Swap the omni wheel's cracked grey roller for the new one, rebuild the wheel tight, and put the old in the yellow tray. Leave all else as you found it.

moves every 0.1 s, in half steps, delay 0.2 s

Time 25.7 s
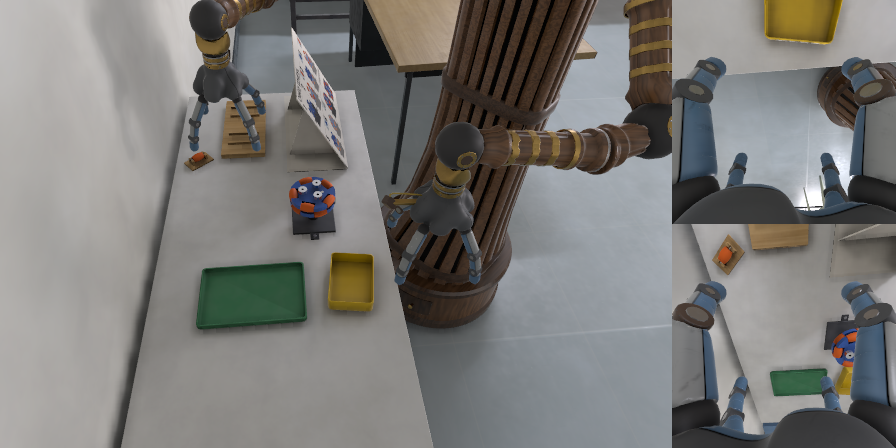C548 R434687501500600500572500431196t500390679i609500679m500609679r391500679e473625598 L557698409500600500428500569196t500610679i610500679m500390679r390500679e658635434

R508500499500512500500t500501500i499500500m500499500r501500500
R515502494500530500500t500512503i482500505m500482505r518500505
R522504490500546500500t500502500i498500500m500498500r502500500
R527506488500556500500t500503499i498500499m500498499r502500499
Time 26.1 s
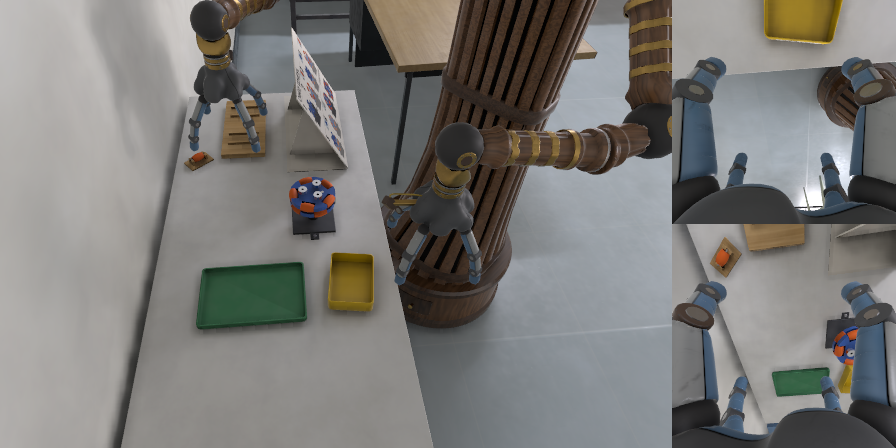C548 R435687500500600500564500423192t500394680i606500680m500606680r394500680e475627597 L557698409500600500428500569196t500610679i610500679m500390679r390500679e658635434

R531506486501562502500t500505498i498500497m500498497r502500497
R531508486501562502500t500509499i492500498m500492498r508500498
R531508486500562500500t500510500i490500499m500490499r510500499e524524478
R529506487500564500500t500507501i494500501m500494501r506500501e522522479
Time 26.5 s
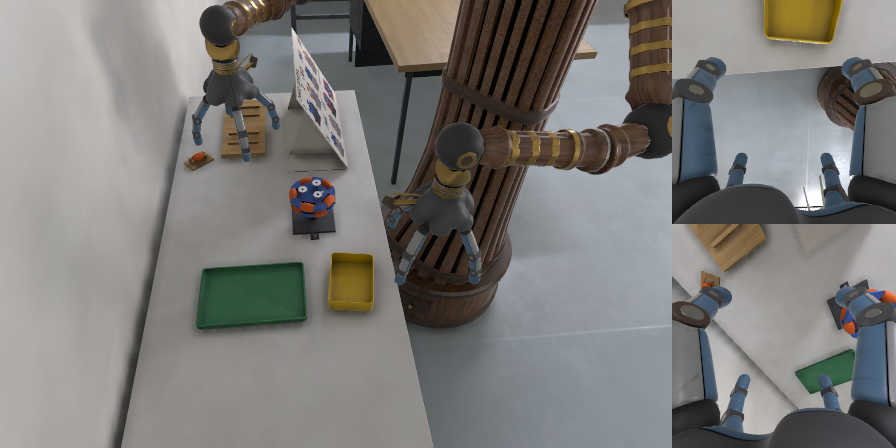C548 R442689497500600500523500403176t500402679i598500679m500598679r402500679e481634593 L557698409500600500428500569196t500610679i610500679m500390679r390500679e658635434

R529506487500562500500t500516502i475500502m500475502r525500502
R531508486500562500500t500496500i497500500m500497500r503500500
R529506487500562500500t500498499i497500499m500497499r504500499
R529506487500562500500t500500498i500500498m500500498r500500498
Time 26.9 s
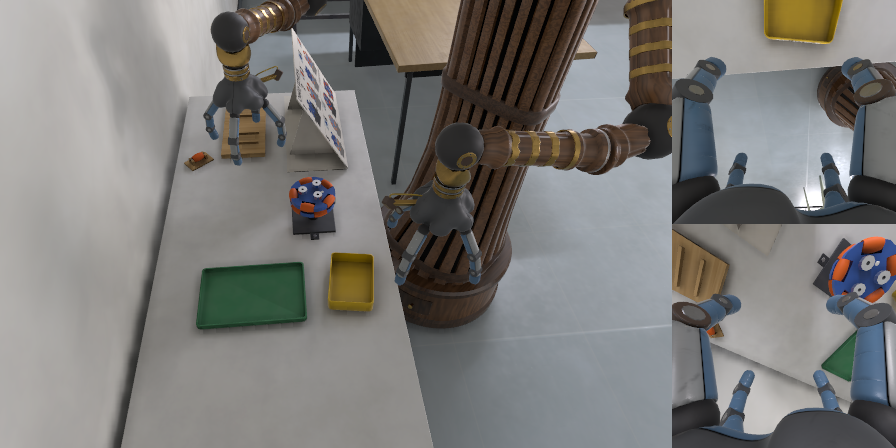C548 R448691494500600500473500404147t500414680i580500681m500580681r420500681e487640589 L557698409500600500428500569196t500610679i610500679m500390679r390500679e658636434

R529508487501564502500t500511499i491500499m500491499r509500499
R532508488501564502500t500514500i489500500m500489500r511500500e526518478
R529506487500562500500t500513500i488500500m500488500r512500500
R529506487500562500500i495500500m500495500r505500500
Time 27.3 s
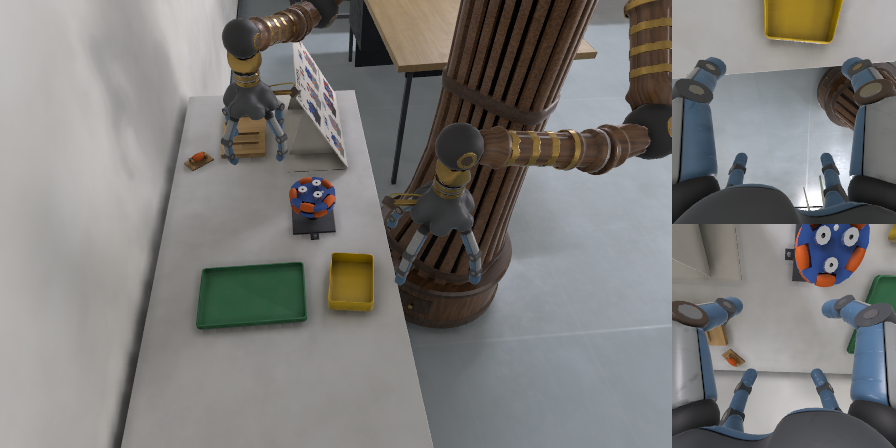C548 R454693490500600500430500428139t500418679i577500679m500577679r423500679e494646584 L557698409500600500428500569196t500610679i610500679m500390679r390500679e658636434

R529508487500562500500t500505500i492500500m500492500r508500500
R530508489500562500500t500505500
R529506487501562502500t500509500i490500500m500490500r510500500
R529506487499562503500t500512500i489500500m500489500r511500500e525510480 L501498502
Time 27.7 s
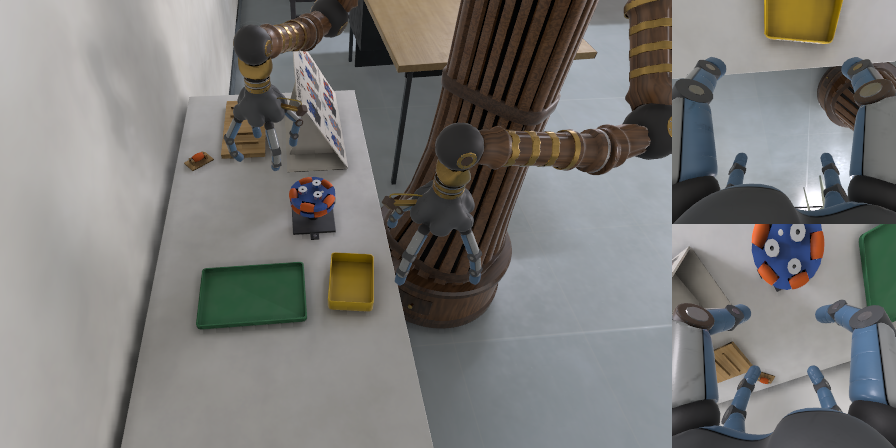C548 R460694487501600500405501470121t500428679i568500679m500568679r432500679e502650580 L557698409500600500428500569196t500610679i610500679m500390679r390500679e658636434

R530506489498564501500t500512500i488500500m500488500r512500500e523510483
R527506488500564500500t500512500i489500500m500489500r511500500e525510480
R529508487500562500500t500512500i488500500m500488500r512500500e524508478
R529506487500562500500t500512500i494500500m500494500r506500500e523508481
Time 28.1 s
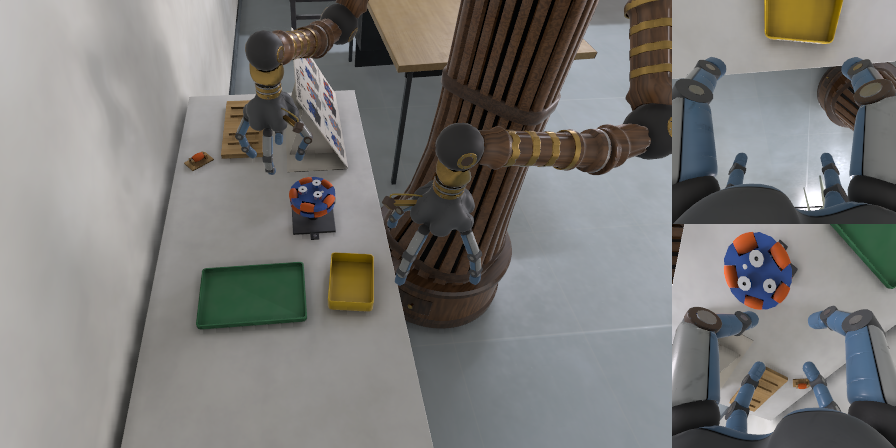C548 R467696484500600500402500520093t500443679i555500679m500555679r445500679e508653576 L557698409500600500428500569196t500610679i610500679m500390679r390500679e658635434

R530506489500562500500t500512500i492500500m500492500r508500500e523508483
R530506489501562502500t500505500i494500500m500494500r506500500e523508483
R527506488499564503500t500505500i489500500m500489500r511500500e523506483
R529508487498564501500t500506500i494500500m500494500r506500500e522506483
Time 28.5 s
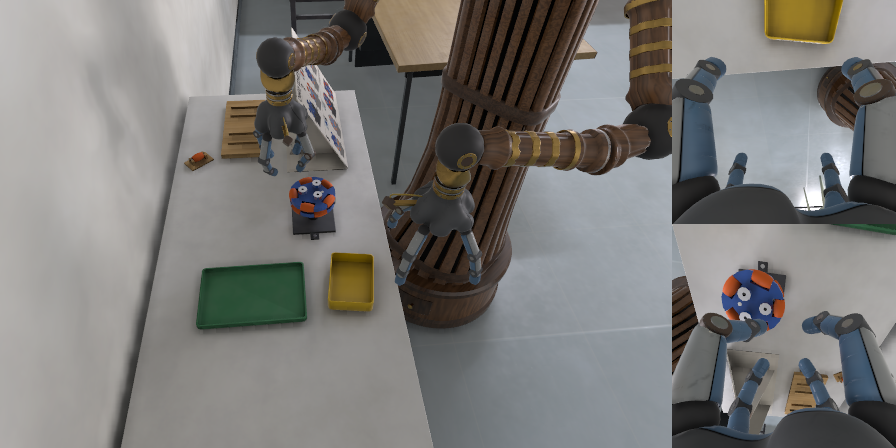C548 R473698480500600501423500564069t500457679i546500679m500546679r455500679e514656572 L557698408500600500428500569196t500610679i610500679m500390679r390500679e658635434

R527508488500562500500t500511500i491500500m500491500r509500500
R527512488500560500500t500511500
R524522491498552501500t500511500i489500500m500489500r511500500
R519534495498538501500t500505500i494500500m500494500r506500500
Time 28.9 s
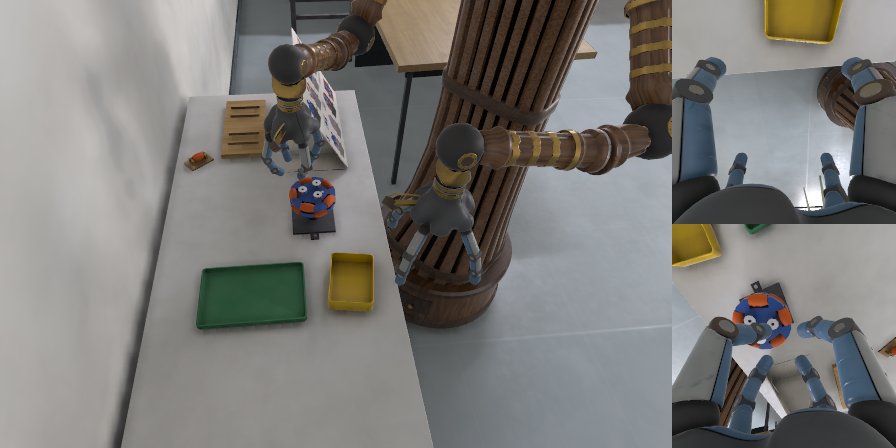C548 R479700477500600500462500593050t500467679i536500679m500536679r464500679e520657569 L557698408500600500428500569196t500610679i610500679m500390679r390500679e658635434

R510540498500522500500t500505500i494500500m500494500r506500500
R504542500500508500500t500502499i495500498m500495498r505500498
R501528502t500512495i483500492m500483492r517500492
R500510504t500501500i497500500m500497500r503500500
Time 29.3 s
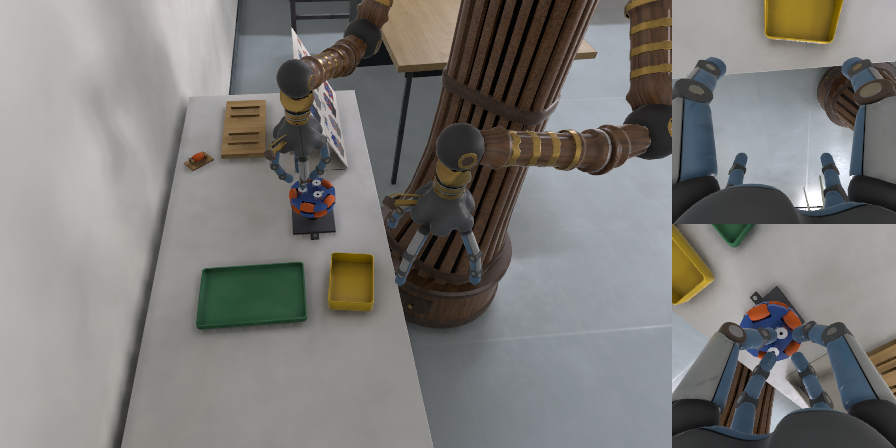C548 R482709475500600500481500598035t500474679i528500679m500528679r472500679e524659569 L557698408500600500428500569196t500610679i610500679m500390679r390500679e658635434

Rt500506497i491500496m500491496r509500496
Rt500513493i482500490m500482490r518500490
R501498502t500497501i504500502m500504502r496500502
Rt500492505i510500506m500510506r490500506
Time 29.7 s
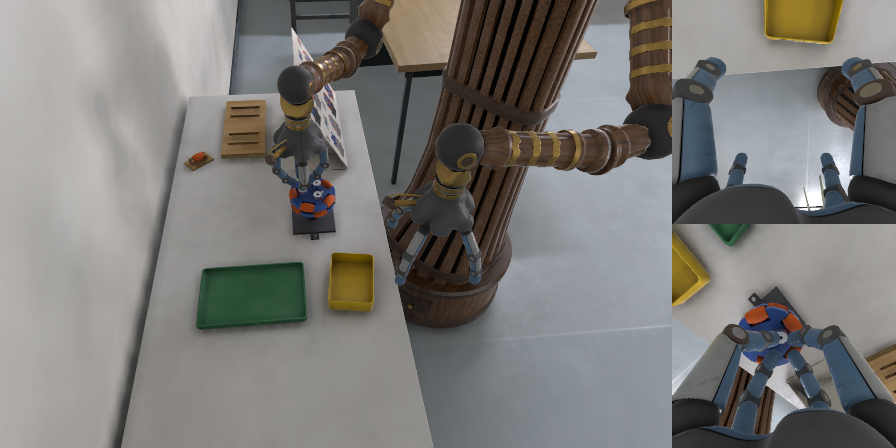C548 R482710476500600500481500598012t500483674i515500673m500515673r485500673e525659569 L557698408500600500428500569196t500610679i610500679m500390679r390500679e658635434

hold
Rt500496502
Rt500499500
hold
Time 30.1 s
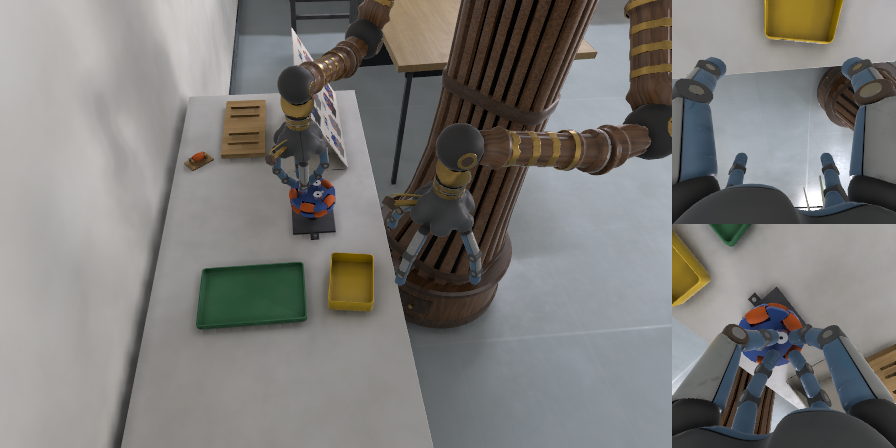C548 R482710476500600500481500598030t500475679i525500679m500524679r476500679e525659569 L557698408500600500428500569196t500610679i610500679m500390679r390500679e658635434

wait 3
R500498504
hold
hold
R501500502
R504508499
R504518494
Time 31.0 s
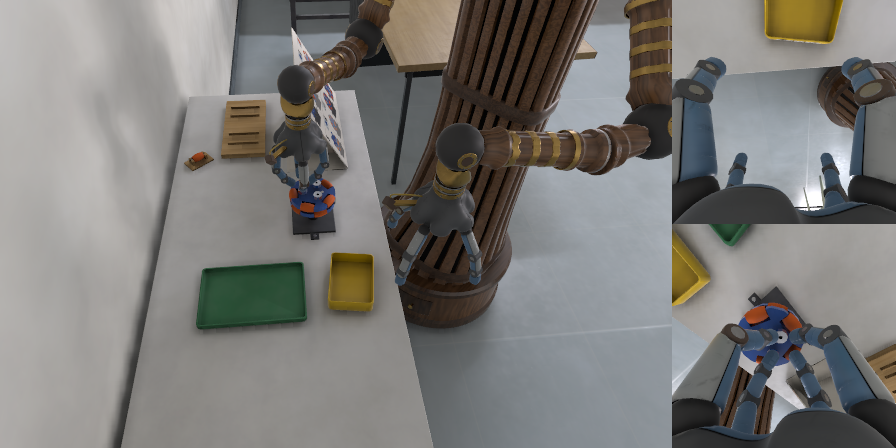C548 R482710476500600500481500598030t500475679i525500679m500525679r476500679e525659569 L557698408500600500428500569196t500610679i610500679m500390679r390500679e658635434

R503524497
R503522501
R501512502
hold
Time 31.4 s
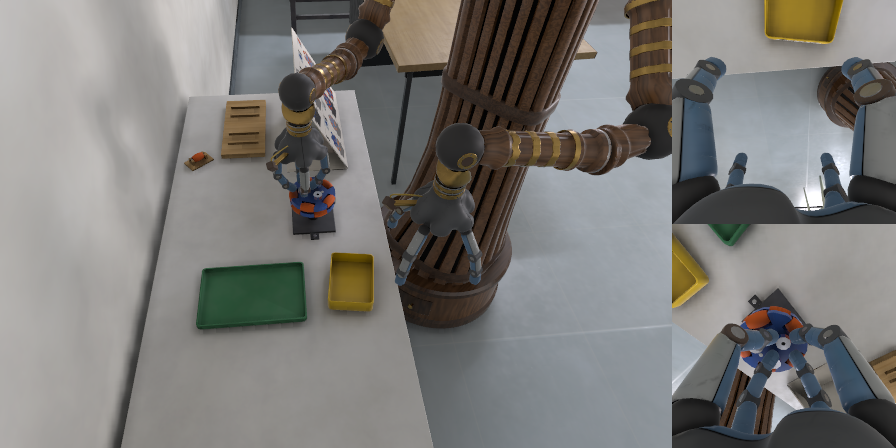C548 R483715474500600500481500598030t500475679i525500679m500525679r476500679e525660569 L557698408500600500428500569196t500610679i610500679m500390679r390500679e658635434

hold
Rt500503500i497500500m500497500r503500500
Rt500505500i495500500m500495500r505500500
Rt500505500i495500500m500495500r505500500
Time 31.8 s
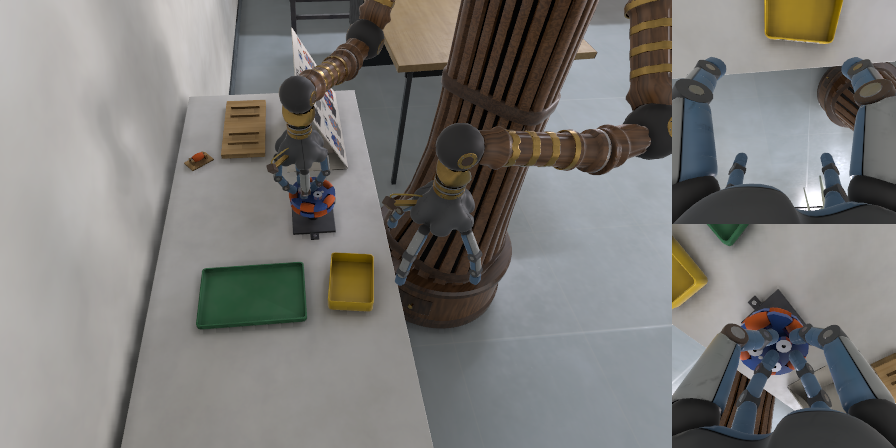C548 R482716474500600500481500598029t500476679i524500679m500524679r476500679e525660569 L557698408500600500428500569196t500610679i610500679m500390679r390500679e658635434

Rt500505500i495500500m500495500r505500500
Rt500504498i494500497m500494497r506500497
Rt500509494i486500492m500487492r514500492
Rt500514491i479500487m500480487r521500487
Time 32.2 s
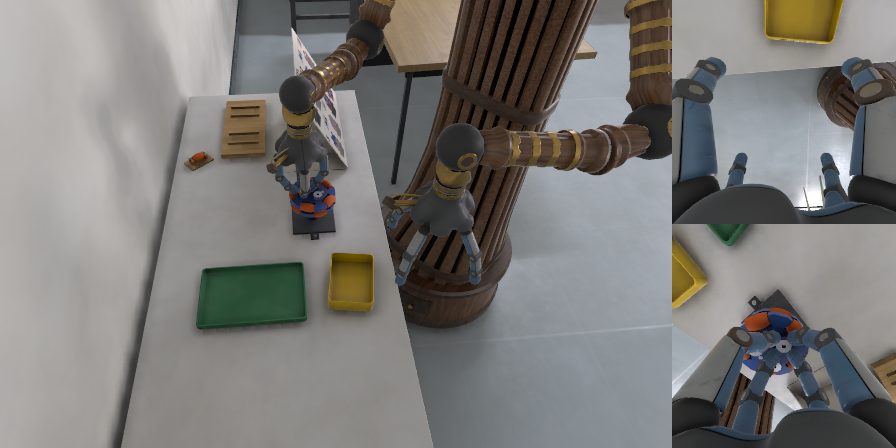C548 R482716474500600500481500598020t500480680i520500680m500520679r480500680e525660569 L557698408500600500428500569196t500610679i610500679m500390679r390500679e658635434

Ri480500487
Rr519500488
Rm500484490
Rt500507496i489500494m500490494r512500492
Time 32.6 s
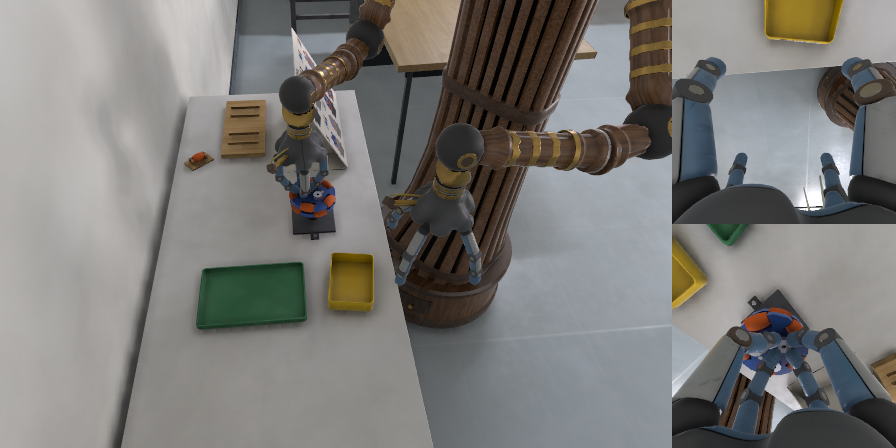C548 R482715474500600500480500598010t500484676i514500675m500514675r485500676e525660569 L557698408500600500428500569196t500610679i610500679m500390679r390500679e658635434

R501504502500494500500m500489494r512501493
R501504502500458500500t500505497i487500492m500488493r513501492e484494502
R501504502500420500500i486500492m500487492r514501491
R501504504500404500500
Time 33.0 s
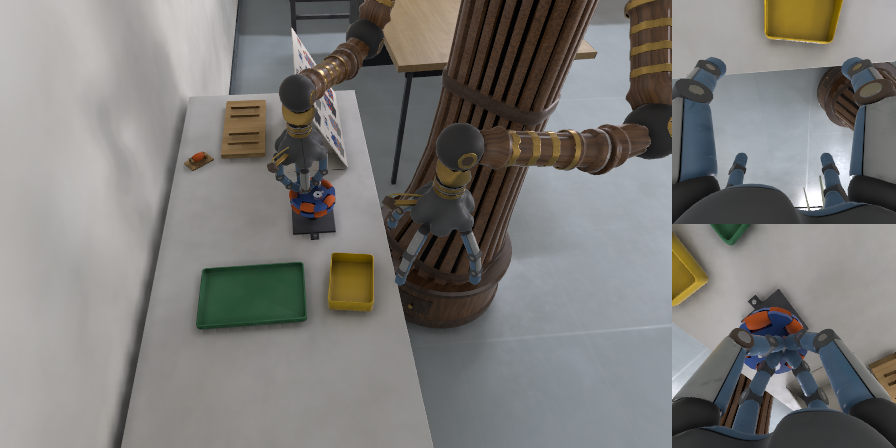C548 R482715474500600500467500594006t500488674i514500675m500513675r486499676e524659570 L557698408500600500428500569196t500610679i610500679m500390679r390500679e658635434

R501504504500402500500
R501504504500402500500e470490507
R503506503500400500500
R503506503499400498500
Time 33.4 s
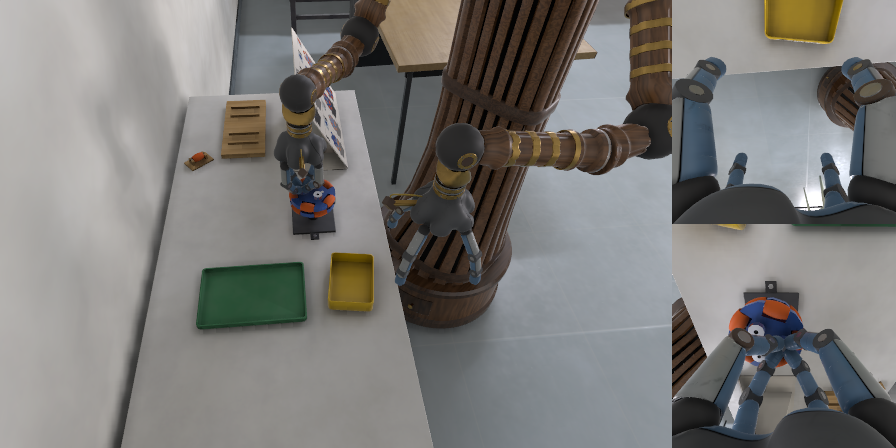C548 R482715474499600500417500556006t500488674i514500675m500513675r486499676e522658571 L557698408500600500428500569196t500610679i610500679m500390679r390500679e658635434

R501506504501398497500
R501506504502396499500e464484507
R504506505500396500500
R502506506500396500500
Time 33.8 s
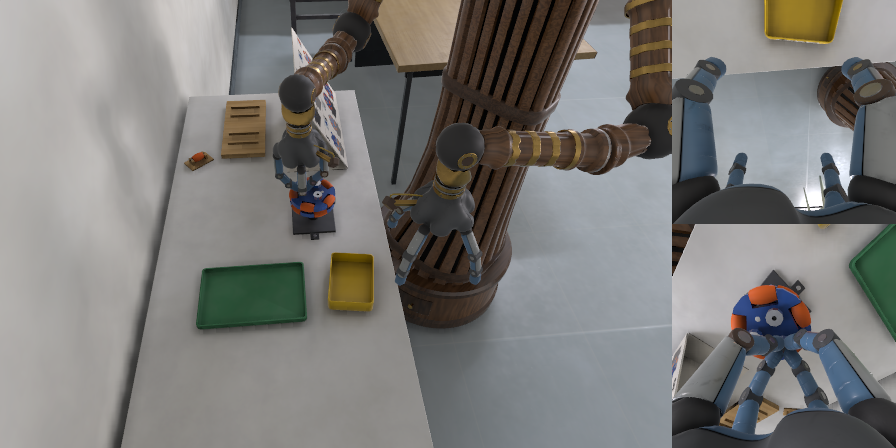C548 R482715474500600500404499472006t500488674i514500675m500513675r486499676e514656574 L557698408500600500428500569196t500610679i610500679m500390679r390500679e658635434

R502506506502396499500e455478506
R502506506502396499500
R502506506502394499500
R500506506502392499500e453470505
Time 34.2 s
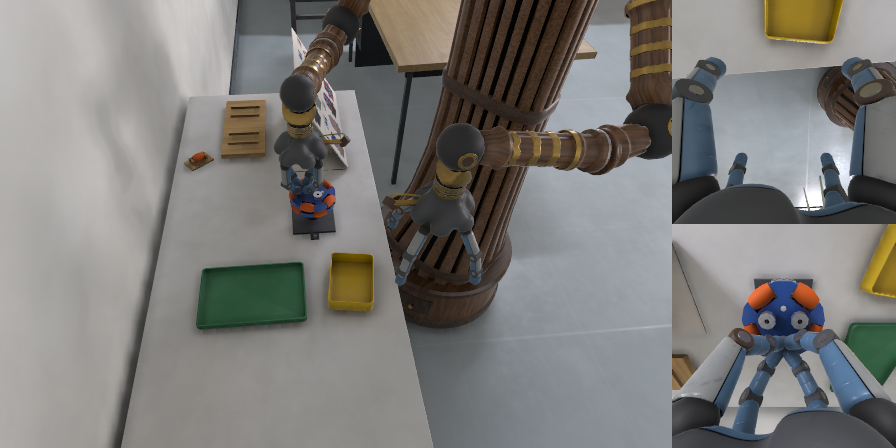C548 R482715474499600499454499411006t500488674i514500675m500513675r486499676e506652576 L557698408500600500428500569196t500610679i610500679m500390679r390500679e658635434

R500506506502390499500
R500506506500390500500
R500506506500392500500e449462502
R500506504502392499500
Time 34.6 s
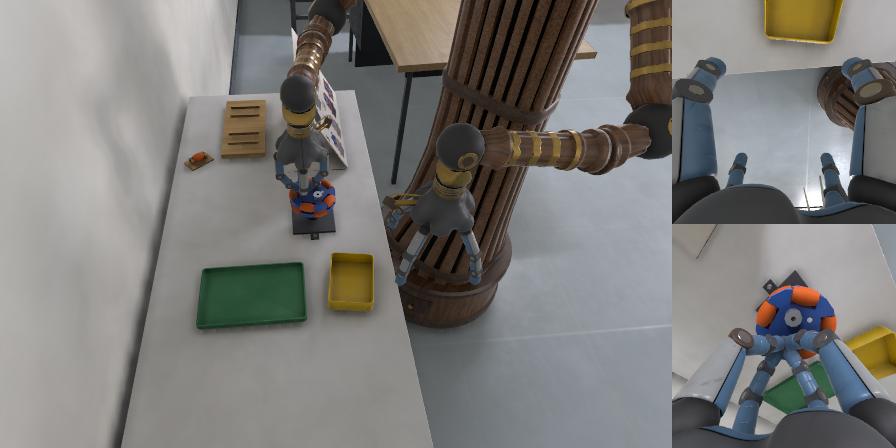C548 R483715474500600499535499406006t500488674i514500675m499513675r486499676e496646579 L557698408500600500428500569196t500610679i610500679m500390679r390500679e658635434

R498506505502392499500
R498506505500392500500
R498506505500392500500e455454493
R498506505500394500500
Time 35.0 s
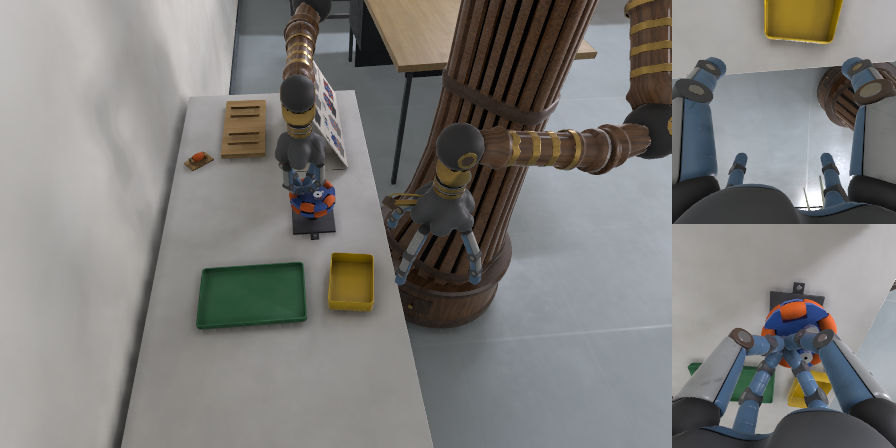C548 R483715474500600500593500462006t500488674i514500675m500513675r486499676e486637579 L557698409500600500428500569196t500610679i610500679m500390679r390500679e658635434

R500506504500396500500
R499506503500398500500
R499506503500396500500
R499506503500398500500e468454484
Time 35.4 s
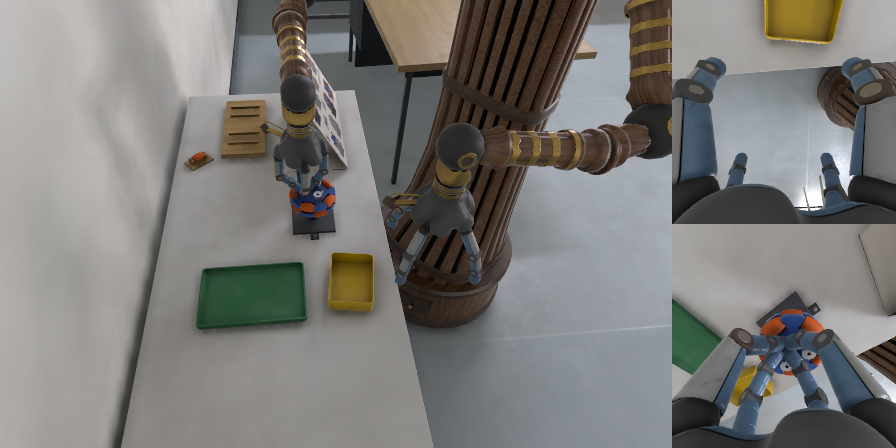C548 R483715474500600500591500540006t500488674i514500675m500513675r486499676e477627577 L557698409500600500428500569196t500610679i610500679m500390679r390500679e658635434

R499506503500414500500t500503498i490500494m501491494r511501493
R499506503500434500500t500496502i500500499m501500500r501501499
R499506503500462500500t500490504i508500503m500508503r493501502
R499506503498486501500t500489505i510500504m501510504r491501504
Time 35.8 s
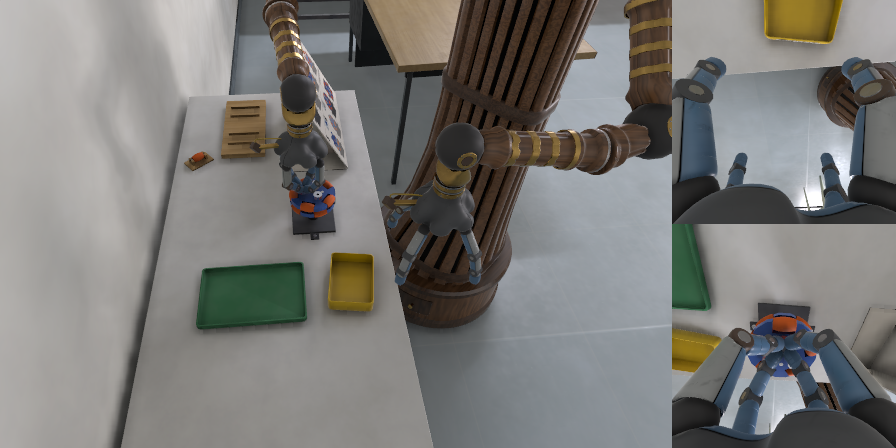C548 R483715475500600500548500588006t500488674i514500675m500513675r486499675e471619575 L557698409500600500428500569196t500610679i610500679m500390679r390500679e658636434

Rt500487506i511500505m501512505r489501504
Rt500492503i505500502m501510504r492501503
R501498504500504500500t500498500m500503501r497500501
R503494503500534500500t500501499m500499500
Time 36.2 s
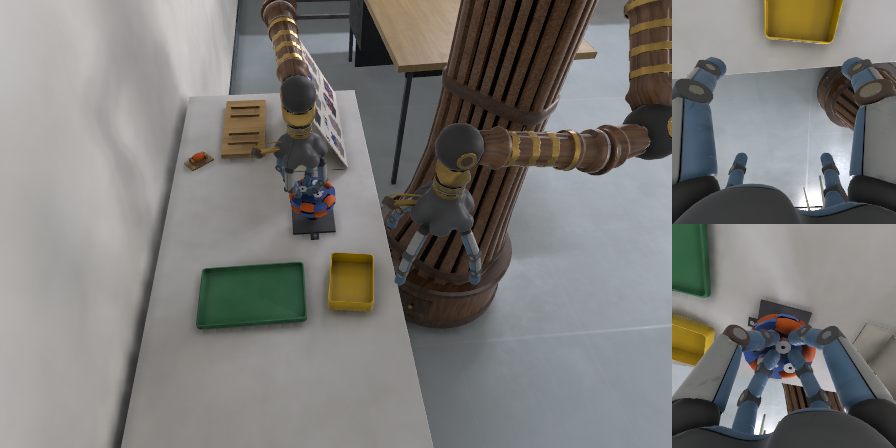C548 R482716474500600500542500591030t500475680i523500679m500524679r477500678e471618575 L557698408500600500428500569196t500610679i610500679m500390679r390500679e658636434

R504490500500574500500t500502499r498500501
R503490501500596500500i499500500r500500501
R501494502500600500500t500501500r501500500e527536503
R501498502500602500500
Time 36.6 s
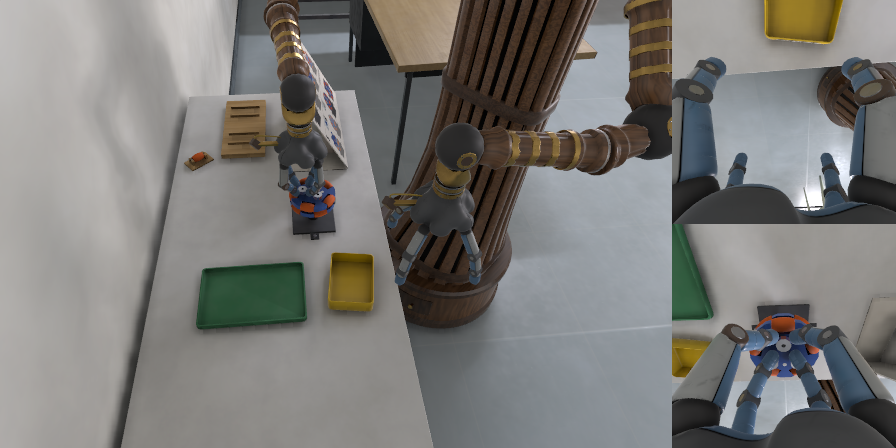C548 R482714474500600500573500568029t500476679i524500679m500524679r475500679e473622576 L557698409500600500428500569196t500610679i610500679m500390679r390500679e658636434

R501500502500602500500
R503500503500602500500r501500499
R503500501501602502500
R501500502501602502500e538534492
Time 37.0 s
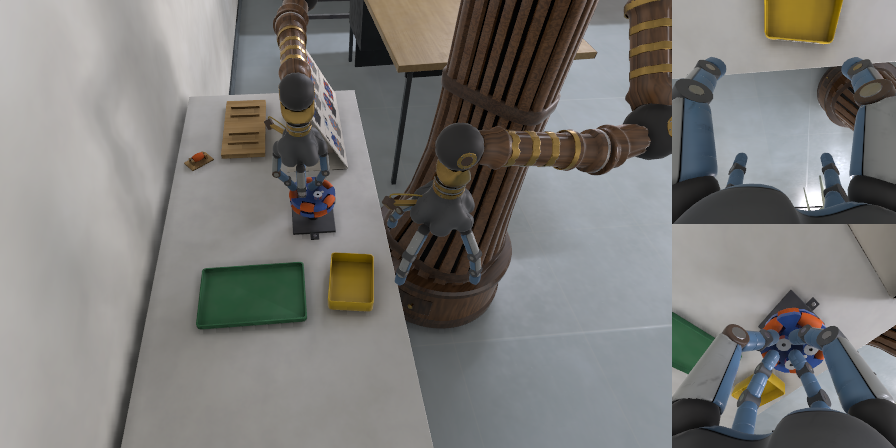C548 R483714475501600500599499486027t500477679i523500679m500524679r476500679e482634579 L557698409500600500428500569196t500610679i610500679m500390679r390500679e658636434

R501500502501604502500
R501500502501606502500
R503500503500608500500
R501500502500608500500e541530489
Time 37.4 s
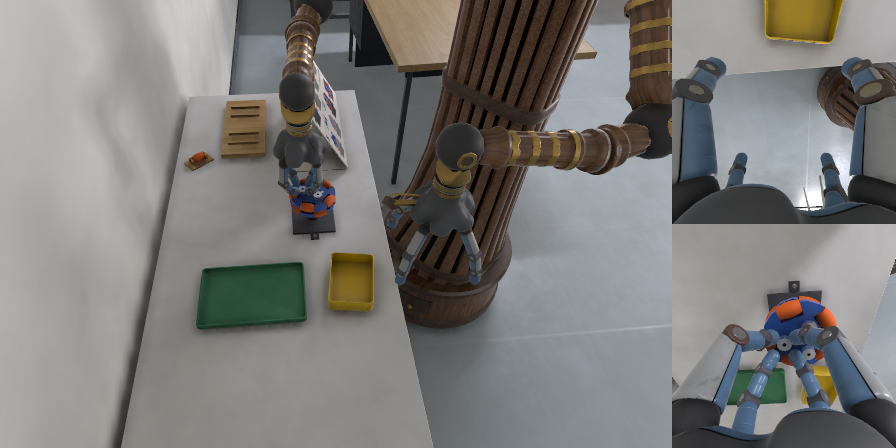C548 R482714474500600500557500418027t500477679i523500679m500524679r477500679e492642579 L557698409500600500428500569196t500610679i610500679m500390679r390500679e658635434

R501500502501606502500
R501498502501606502500
R503500501501608502500
R501500504501606502500e537520484
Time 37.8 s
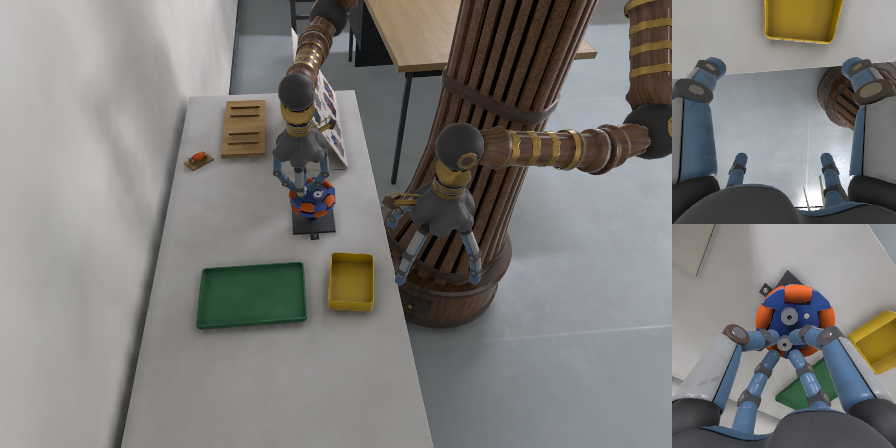C548 R482714474501600500477500403027t500477679i523500679m500524679r477500679e502650577 L557698409500600500428500569196t500610679i610500679m500390679r390500679e658635434

R501500504501604502500
R501498502501602502500
R501498502498602501500e529512485
R501500502499602503500
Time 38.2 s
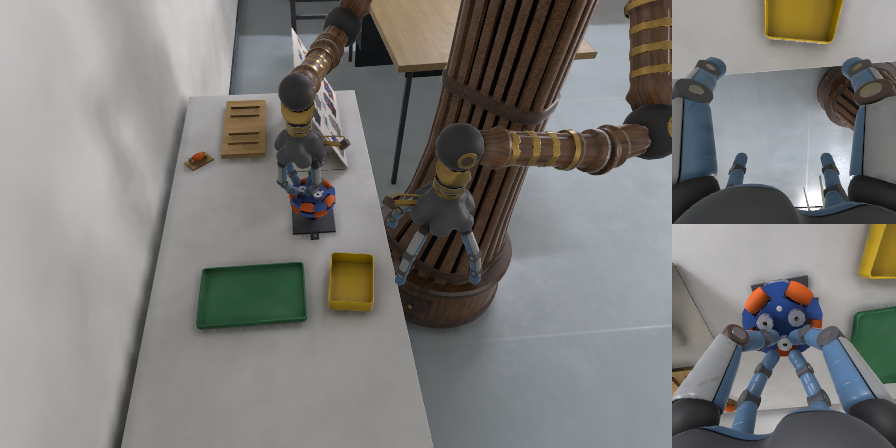C548 R483714474501600501413501450027t500477679i523500679m500524679r477500679e511655574 L557698408500600500428500569196t500610679i610500679m500390679r390500679e658635434

R501500502501602502500
R501498502500602500500
R501498502500600500500e519504489
R501500504501598502500
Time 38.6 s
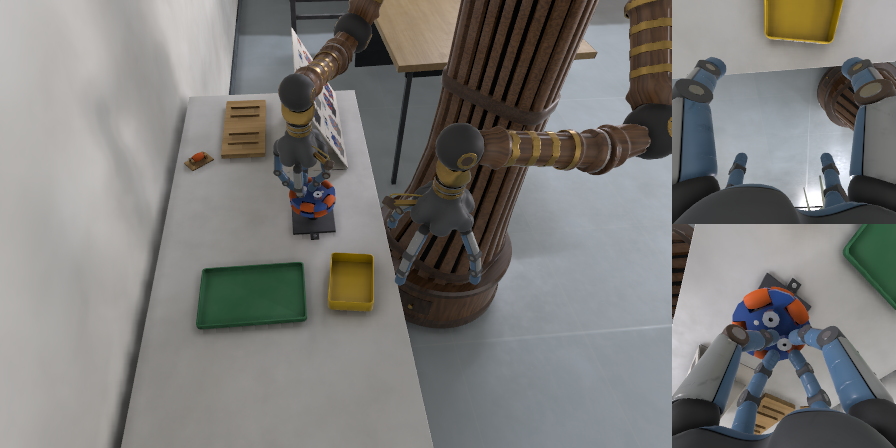C548 R482714474501600500404501527027t500477679i523500679m500524679r477500679e518657572 L557698408500600500428500569196t500610679i610500679m500390679r390500679e658635434

R501502504501598502500
R501506502499596503500i499500500m500499500
R501508502501584502500t500505500i495500500m500494500r504500500e510502492
R501506504500566500500e504500494
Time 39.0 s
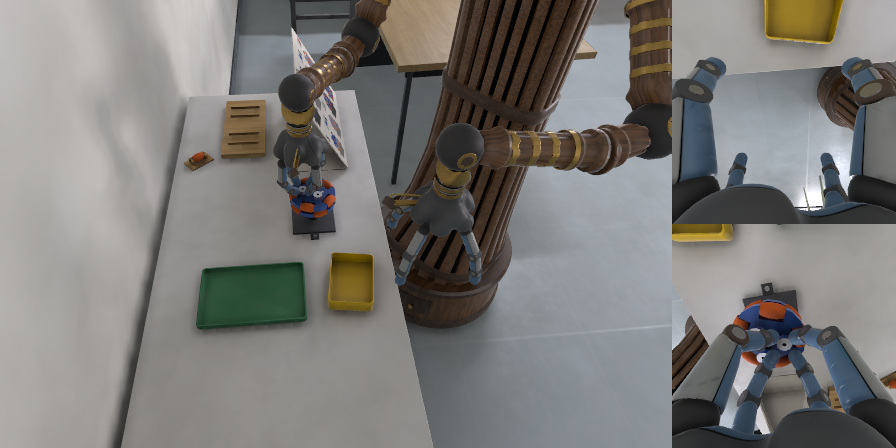C548 R483715474500600500449500586027t500477679i523500679m500523679r477500679e524659570 L557698408500600500428500569196t500610679i610500679m500390679r390500679e658635434

R500502504498542501500t500505500i495500500r504500501
Rt500502498i494500497m500495497r504500498
R501500504500502500500t500508495i486500492m499487492r511500493
Rt500513492i479501487m499480488r518500489
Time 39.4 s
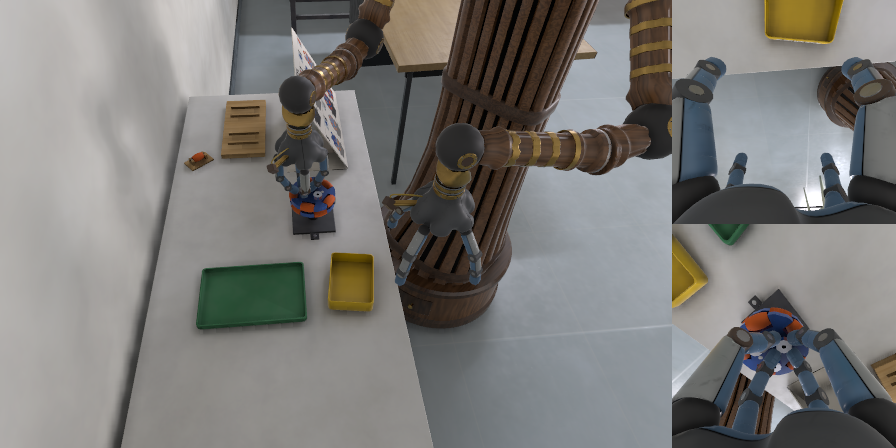C548 R483716474500600500481500598019t500480679i520500680m500519680r481500679e525659569 L557698408500600500428500569196t500610679i610500679m500390679r390500679e658635434

R501498502i480501488m500482489r516500490
R501496502500474500500t500514492i479501487m500481488r517500489
R501496502500432500500t500511494i483500490m500484491r514500492
R501496504500408500500t500510494i485499491m501486492r512500493
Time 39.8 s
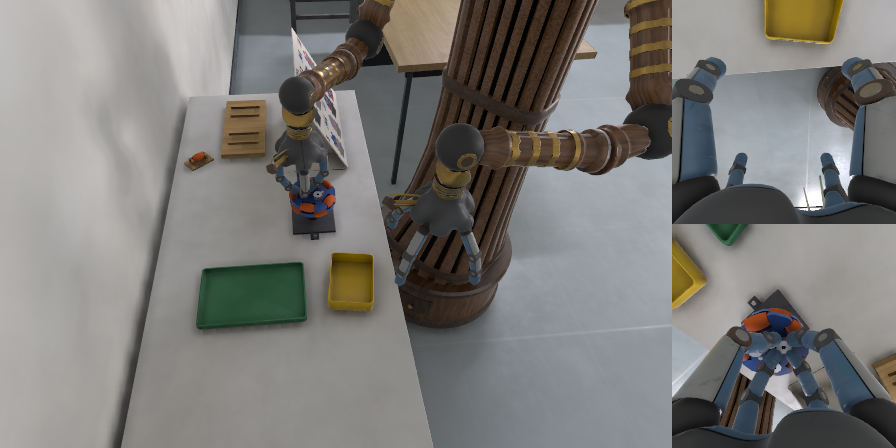C548 R482716474500600500473500596017t500481678i518500678m500517678r482500677e525659569 L557698408500600500428500569196t500610679i610500679m500390679r390500679e658635434

R501496504500402500500t500511494i483499490m502484491r514501492e472492506
R501496504500402500500t500513493i479499488m501481489r517501491
R501496504499402498500i479499487r517501490
R501496504499402498500r517500490e468486505
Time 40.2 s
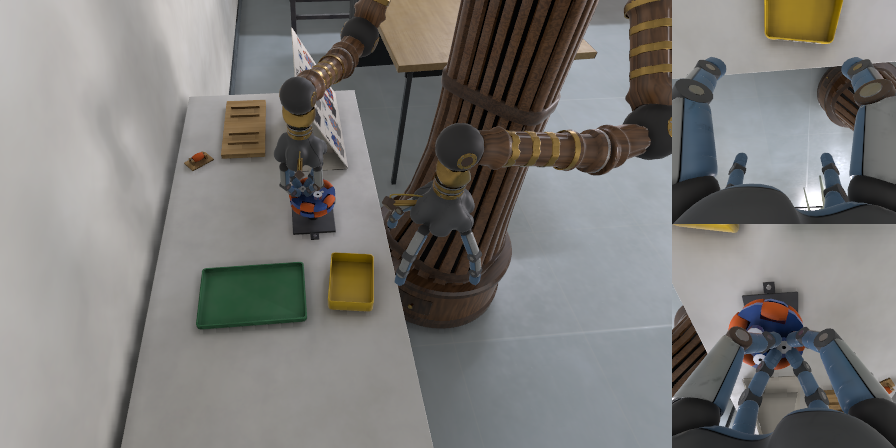C548 R482716474500600500415499553017t500481678i519500678m500518678r482500677e521658571 L557698408500600500428500569196t500610679i610500679m500390679r390500679e658636434

R501496504499400498500m501480488
R501496504499400498500
R501496504500398500500e462484506
R501496504500398500500
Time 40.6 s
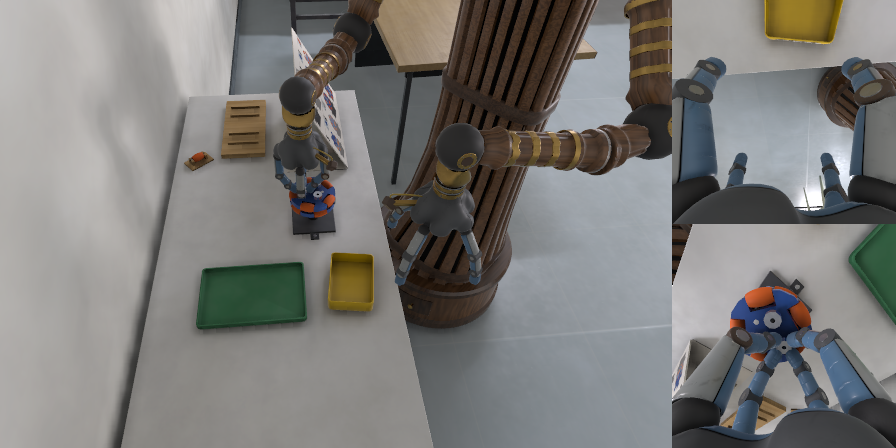C548 R482716474500600500402500479016t500482678i518501678m500518678r482500677e515656574 L557698408500600500428500569196t500610679i610500679m500390679r390500679e658635434

R501496504499398498500
R501496504499398498500e455474506
R501496504500396500500
R501496504502394499500i480498488m503480488r517501490
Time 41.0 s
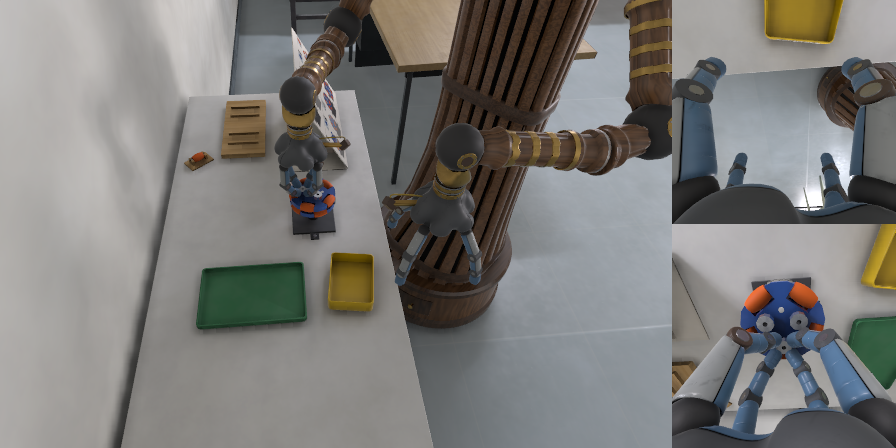C548 R482716474500600500447500415016t500482678i518501678m499518678r482500677e507653576 L557698408500600500428500569196t500610679i610500679m500390679r390500679e658635434

R501496504501392497500
R501498504499392498500e448464502
R501496504499394498500
R501496504500394500500
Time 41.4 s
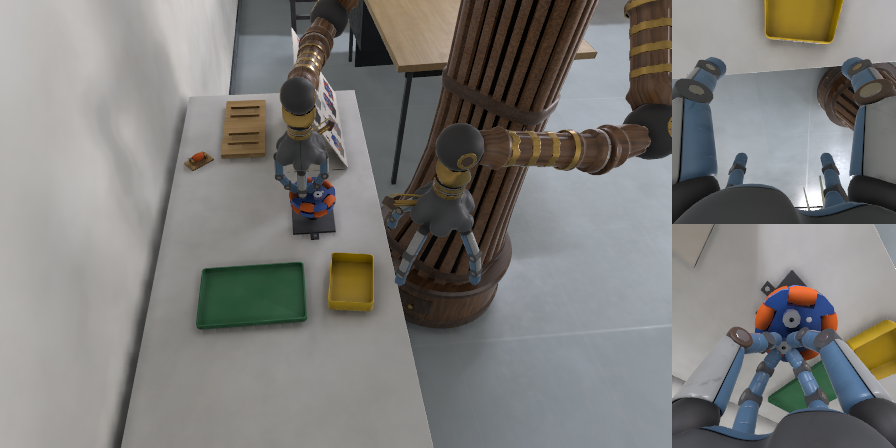C548 R483716474500600500527500404016t500482678i518501678m500518678r482500677e497646578 L557698408500600500428500569196t500610679i610500679m500390679r390500679e658635434

R501498504500392500500
R500496504501392497500e448452492
R500496504501394497500
R501498504500396500500
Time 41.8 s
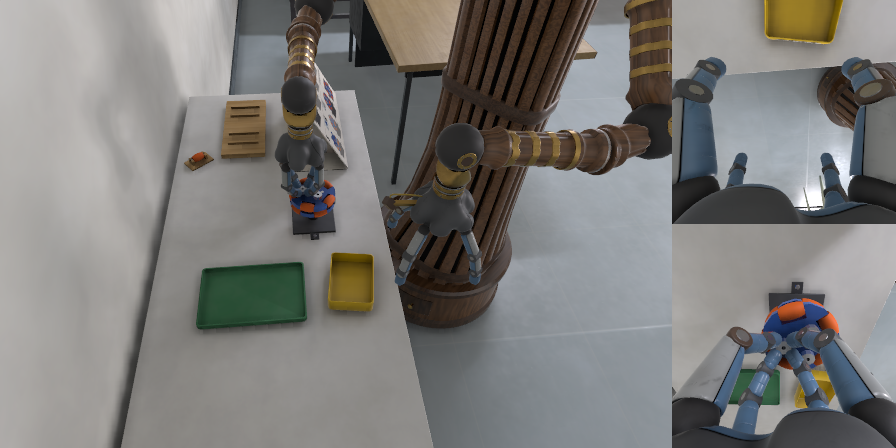C548 R483716474500600500590500455016t500482678i518500678m499518678r482500677e486638579 L557698408500600500428500569196t500610679i610500679m500390679r390500679e658635434

R501496504500398500500
R500496504499398498500
R499498503499398498500t500514492i480498489m504481489e462450484
R501498502500398500500
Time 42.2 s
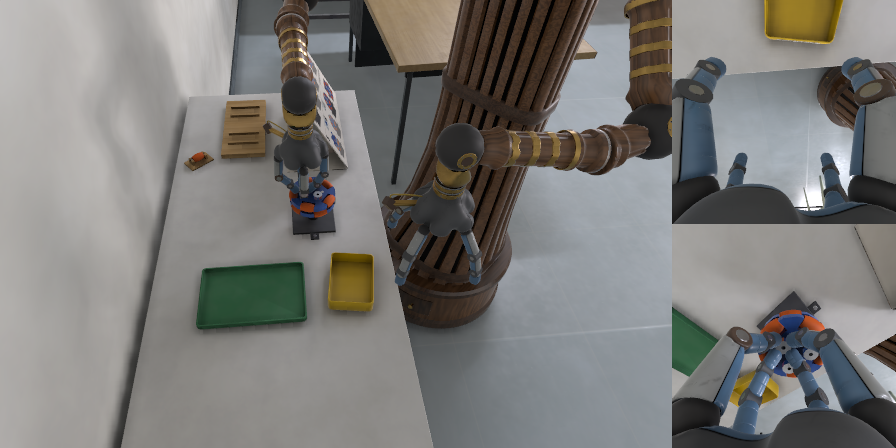C548 R483716474500600500594500534016t500481678i518500678m499517678r482500677e478629578 L557698408500600500428500569196t500610679i610500679m500390679r390500679e658635434

R501496502500406500500t500508496i489499494m502489494r510501495
R499498503499426498500t500501500i499500500m500499500r501500500
R499498503499452498500t500499500i500500499m499501500r499500500
R501498502500480500500t500499500i501500500m500501500r498500500
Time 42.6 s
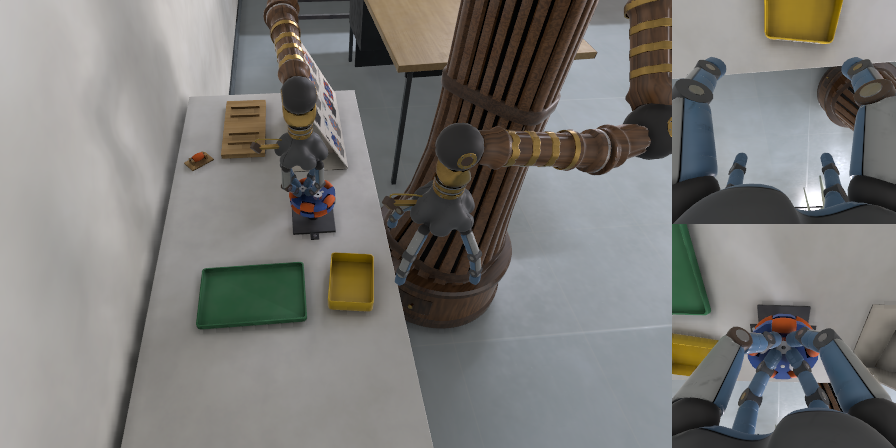C548 R483716474500600500551500586018t500481678i519500679m500518678r481500678e472619576 L557698408500600500428500569196t500610679i610500679m500390679r390500679e658635434

R501498502500496500500t500499499i502500499m500502499
Rt500499499
Rr499501499
hold
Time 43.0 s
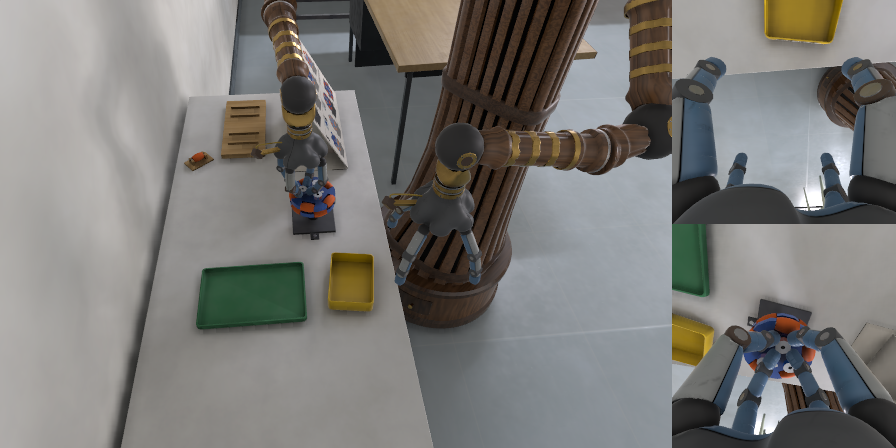C548 R483716475500600500542500591021t500478678i520500678m499519678r479499678e471618575 L557698409500600500428500569196t500610679i610500679m500390679r390500679e658636434

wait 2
R502498499r501500500
hold
Rt500500501i501500501m501502501r500500501
hold
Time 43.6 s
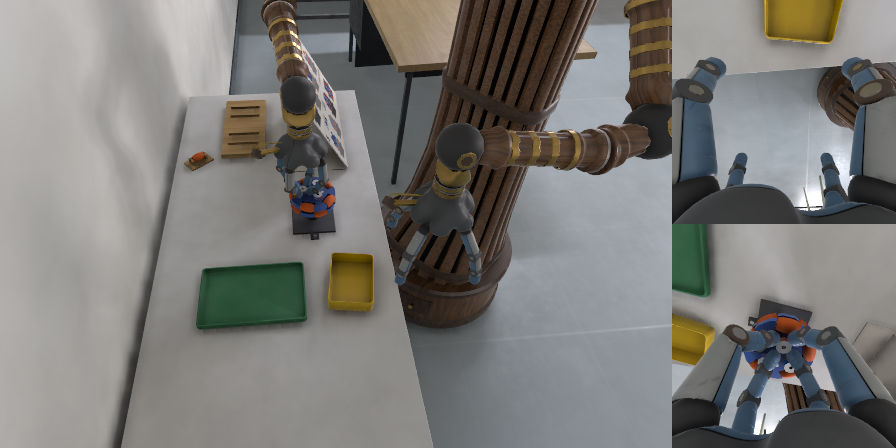C548 R483716474500600500542500591023t500478678i521500678m499520678r479500677e471618575 L557698409500600500428500569196t500610679i610500679m500390679r390500679e658635434

R501498502500504500500
R501492504500538500500
R501486504500578500500
R501490504500596500500t500499500i501500500r499500501
R501496502500600500500m500501500
